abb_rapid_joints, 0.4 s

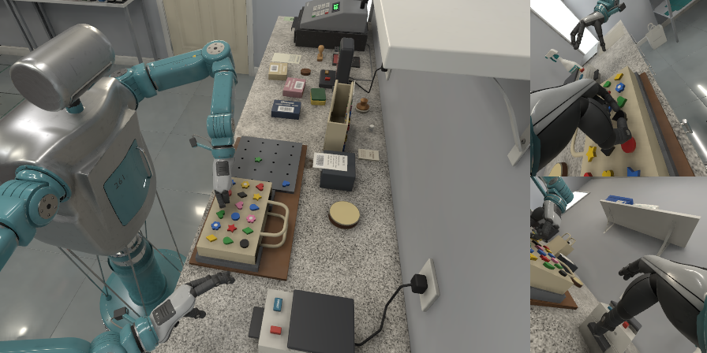R joints 8 95 -24 112 -141 -30 -140, 490 -316 154, 58 52 -63, 45 45 77, 96, tips 15 -12 123, 21 106 124, 4 106 125. L joints 110 29 -105 112 90 -41 11, 426 -4 98, 0 0 -100, -28 96 0, 8, tips 18 -30 106, 18 -62 108, 6 -43 65. Torso joints 298. Base. Camera 654 -612 859, -12 69 -72, 99 17 0
T_ROB_R: MoveAbsJ [7.7,94.9,-23.6,111.9,-141.2,-29.5,-139.5], vmax, fine, tool0;
T_ROB_R: g_MoveTo 96.0;
T_ROB_R: Set_thumb [15.0,-12.0,123.1];
T_ROB_R: Set_index [21.2,105.6,124.2];
T_ROB_R: Set_middle [4.0,106.3,125.3];
T_ROB_L: MoveAbsJ [110.3,29.4,-105.3,112.4,90.2,-41.1,10.9], vmax, fine, tool0;
T_ROB_L: g_MoveTo 7.5;
T_ROB_L: Set_thumb [17.7,-30.0,106.3];
T_ROB_L: Set_index [17.9,-61.6,107.8];
T_ROB_L: Set_middle [6.2,-43.4,65.3];
Set_torso [298.1];
Set_base [0.0,0.0,0.0];

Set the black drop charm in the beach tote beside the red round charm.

T_ROB_L: MoveAbsJ [110.3,28.2,-106.4,112.1,87.7,-41.9,16.2], vmax, fine, tool0;
T_ROB_L: g_MoveTo 4.1;
T_ROB_L: Set_thumb [17.6,-31.2,105.2];
T_ROB_L: Set_index [18.0,-57.7,106.0];
T_ROB_L: Set_middle [6.2,-43.4,65.2];
